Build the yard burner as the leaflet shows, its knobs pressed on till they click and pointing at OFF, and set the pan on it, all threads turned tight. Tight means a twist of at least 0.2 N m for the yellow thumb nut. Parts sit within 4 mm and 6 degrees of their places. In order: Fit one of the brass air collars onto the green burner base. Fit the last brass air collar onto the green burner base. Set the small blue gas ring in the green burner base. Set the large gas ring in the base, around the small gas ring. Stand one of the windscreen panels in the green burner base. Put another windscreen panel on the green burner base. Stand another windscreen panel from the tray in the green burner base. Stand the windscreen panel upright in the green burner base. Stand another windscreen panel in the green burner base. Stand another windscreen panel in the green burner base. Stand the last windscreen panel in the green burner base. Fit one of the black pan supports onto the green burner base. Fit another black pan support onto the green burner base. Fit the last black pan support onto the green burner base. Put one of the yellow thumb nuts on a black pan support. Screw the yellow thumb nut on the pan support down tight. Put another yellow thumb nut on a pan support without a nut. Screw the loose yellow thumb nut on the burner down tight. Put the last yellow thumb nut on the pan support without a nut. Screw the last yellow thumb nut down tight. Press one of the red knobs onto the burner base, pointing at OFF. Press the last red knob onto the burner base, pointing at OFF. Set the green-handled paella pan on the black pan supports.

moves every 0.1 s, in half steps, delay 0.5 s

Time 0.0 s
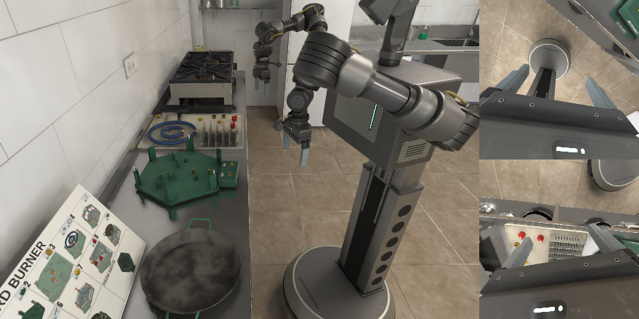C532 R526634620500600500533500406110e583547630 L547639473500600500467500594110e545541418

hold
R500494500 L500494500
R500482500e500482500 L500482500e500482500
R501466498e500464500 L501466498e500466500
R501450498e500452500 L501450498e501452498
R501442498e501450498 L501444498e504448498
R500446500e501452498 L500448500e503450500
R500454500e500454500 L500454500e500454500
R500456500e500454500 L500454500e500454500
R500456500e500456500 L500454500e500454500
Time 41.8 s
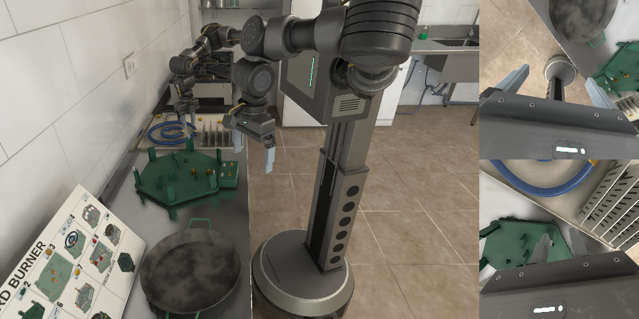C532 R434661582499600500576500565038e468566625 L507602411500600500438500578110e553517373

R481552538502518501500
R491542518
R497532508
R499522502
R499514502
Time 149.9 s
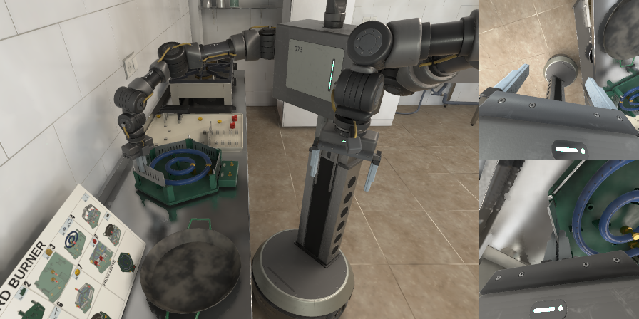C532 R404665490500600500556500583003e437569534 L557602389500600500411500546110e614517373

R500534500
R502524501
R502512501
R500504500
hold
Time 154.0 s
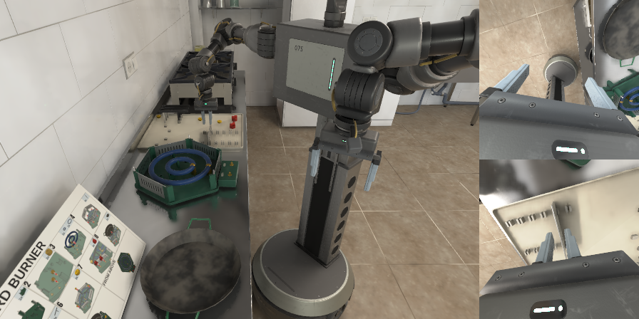C532 R457667597500600500400500501023e484564640 L557602390500600500411500546110e614517373

R500502500
hold
hold
R500518500
R500540500e468494483
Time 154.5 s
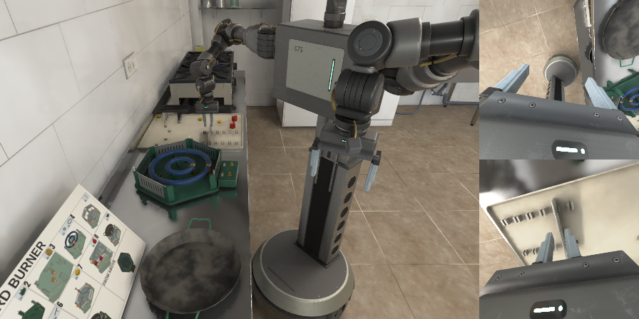C532 R457671598500600500400500500023e483565640 L557602389500600500411500546110e614517373

R500556500e449492471
R500556500e447494467
R500548500502500501500e456502471
R500534500e469504478
Re483500489
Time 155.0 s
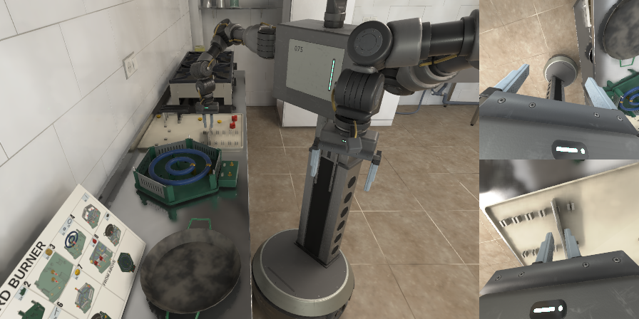C532 R457673598500600500400500500023e483565640 L557602390500600500411500546110e614517373

R502506501
hold
R500500500500498500478
hold
hold
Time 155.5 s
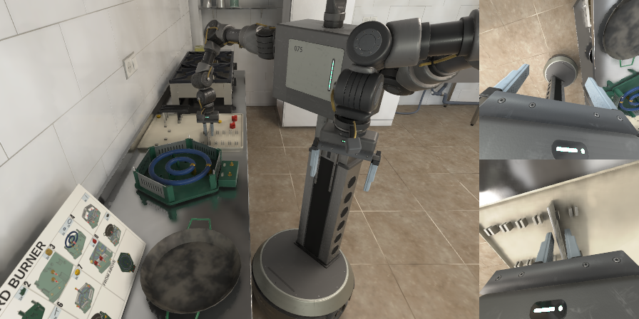C532 R457685598500600501400500500023e472564633 L557602389500600500411500546110e614517373

hold
hold
hold
R501476498
R501450498
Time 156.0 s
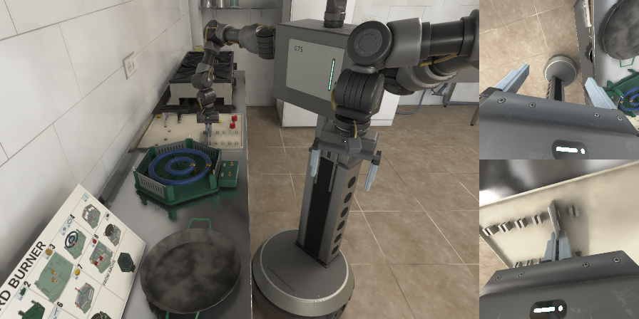C532 R457685599500600501400500500003e471564632 L557602389500600500411500546110e614517373

R500416500
R498398496500502500500
R482396474500506500500
R464410445500510500500
R440440411501518498500
R426470387501526498500
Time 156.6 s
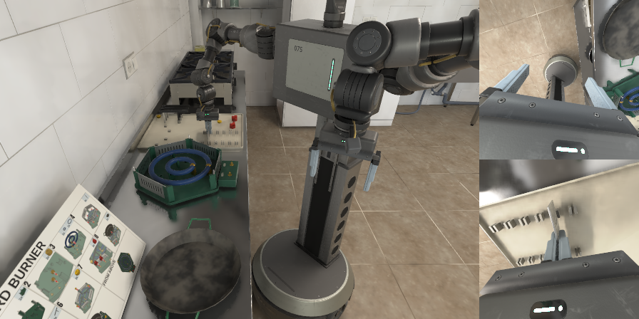C532 R457679598500600500400500500003e474563634 L557602389500600500411500546110e614517373

R429490369500534500500
R446496360500536500500
R467496356500538500500
R481496351500538500500e403512374
R491496351499540502500e415506368
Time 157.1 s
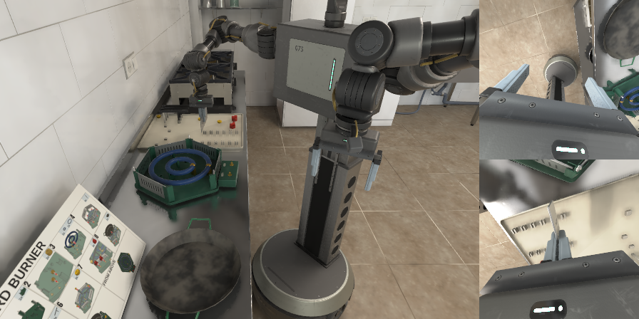C532 R450658587500600500400500509003e476560636 L558602390500600500411500546110e614517373

R495496352499540502500
R502498353500544500500
R506498355500546500500e448500354
R510498353500548500500e457482346
R510496353499550502500
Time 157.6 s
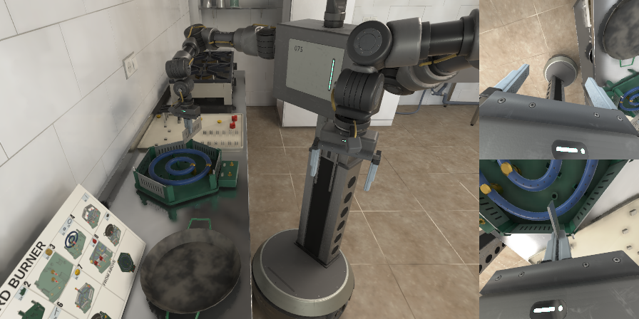C532 R440658553500600500408500539003e450565610 L557602390500600500411500546110e614517373

R513496356500552500500
R513496361500550500500e496488358
R512498383500540500500e503488376
R508498405499526502500e507492402
R505500431499514502500e508502431
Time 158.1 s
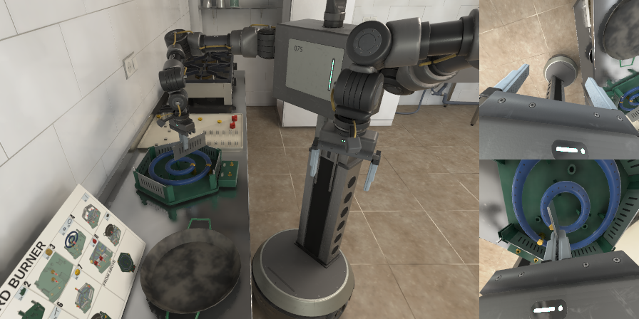C532 R441657517500600500429500570003e436565575 L557602390500600500411500546110e614517373

R503496450
R503498467
R503500477
R501500486
R502500491
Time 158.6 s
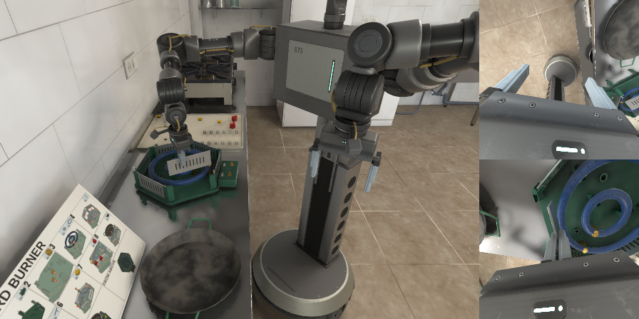C532 R444657487500600501455499589003e435563543 L557602389500600500411500546110e615518373

R502498494
R501498496
hold
hold
hold
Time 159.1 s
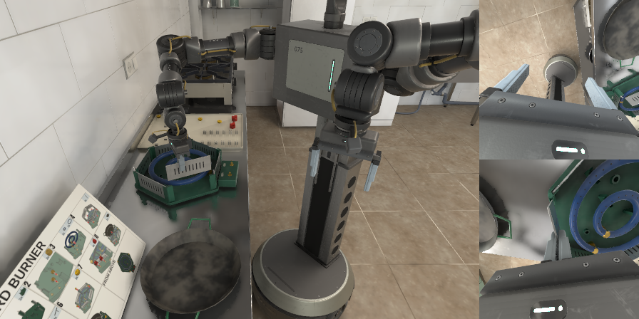C532 R444657480499600500456500590003e437563535 L557602389500600500411500546110e615518373

R502500501501500498500
hold
hold
R500498500
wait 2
R500502500
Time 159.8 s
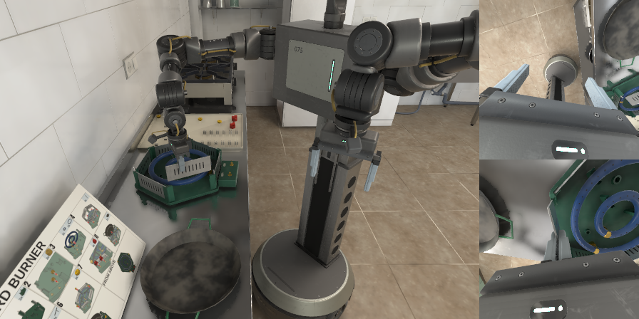C532 R444657480500600500456500590003e437563534 L557602389500600500411500546110e615518373

R500506500
R502510501
R502510501
R502510501
R502510501497502500500
R500510500
R500512500
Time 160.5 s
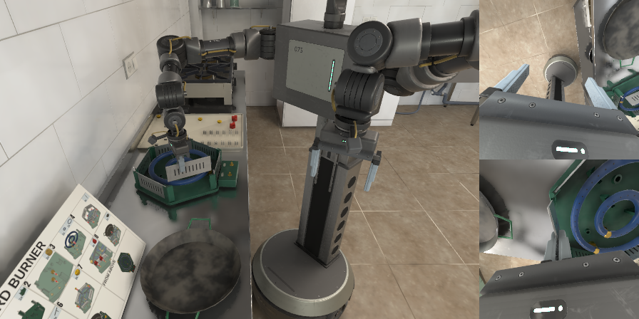C532 R444657480500600501456500590003e437563534 L557602389500600500411500546110e615518373

R499512502
R500512503
R500510500
R500510500
R500510500
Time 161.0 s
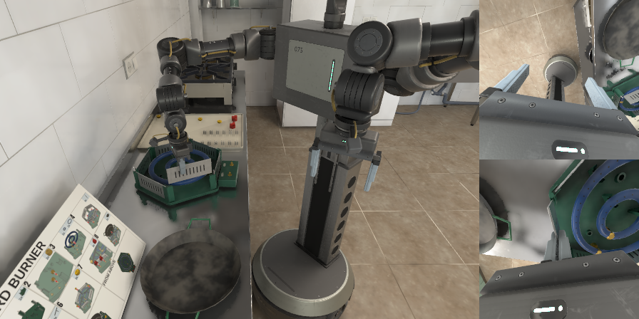C532 R445660480500600499457501590003e437565534 L557602389500600500411500546110e615518373

R502510501
R503508500
hold
R500502500
hold
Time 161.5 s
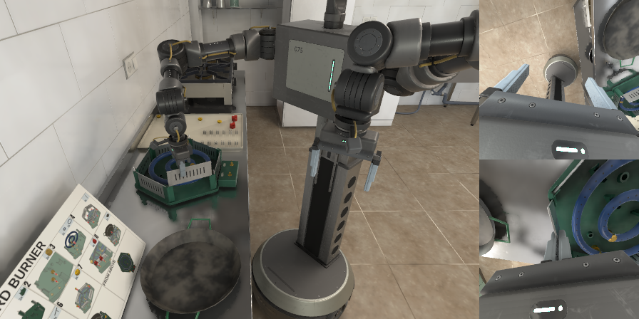C532 R444663480500600499457500590003e437567534 L557602389500600500411500546110e615518373

hold
R500514500
R500530500
R502546501
R500550500
R500550500
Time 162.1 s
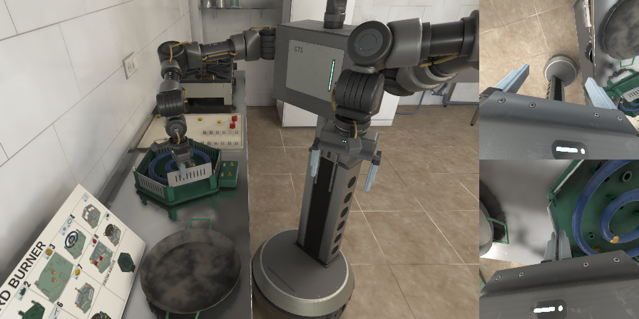C532 R445665480500600499457501590003e437568534 L557602389500600500411500546110e615518373

R500544500
R500534500
R502524501502500501500
hold
R500504500
